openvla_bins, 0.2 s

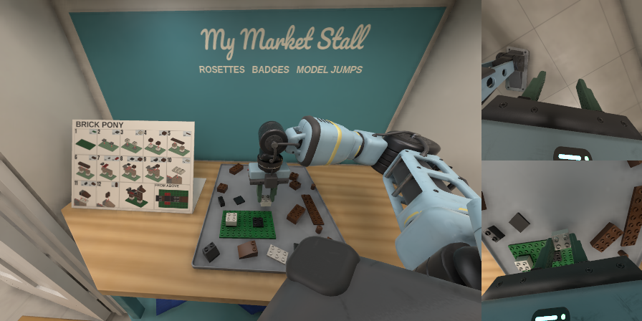R 81 119 518, 0 85 52, 100 -3 4, 30. L -92 1092 175, 23 93 30, -71 37 -60, 60. Base. Head -45 31. Camera 1286, 0 -86 -52

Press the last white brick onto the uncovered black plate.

113 141 100 130 136 132 1 128 128 128 128 128 128 140 128 128 128 128 128
